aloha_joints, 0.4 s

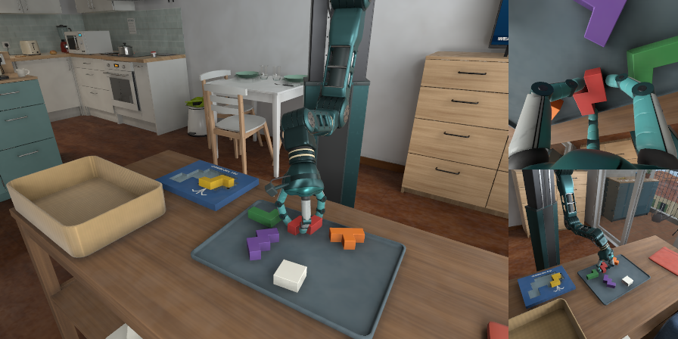R joints 25 11 94 23 -71 146, 480 -137 25, 1 1 -100, -99 -16 -1, 58, tips 0 -24 150, 27 16 154, -49 28 156. Torso joints 695. Base. Camera 1151 -173 475, -90 -10 -42, -10 99 -2
[0.428, 0.191, 1.642, 0.396, -1.246, 2.542, 0.39, 0.000, -0.024, 0.150, 0.027, 0.016, 0.154, -0.049, 0.028, 0.156, 0.695, 0.000, 0.000, 0.000]

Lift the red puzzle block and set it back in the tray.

[0.423, 0.183, 1.646, 0.389, -1.238, 2.541, 0.49, 0.000, -0.027, 0.153, 0.031, 0.018, 0.154, -0.062, 0.036, 0.149, 0.695, 0.000, 0.000, 0.000]
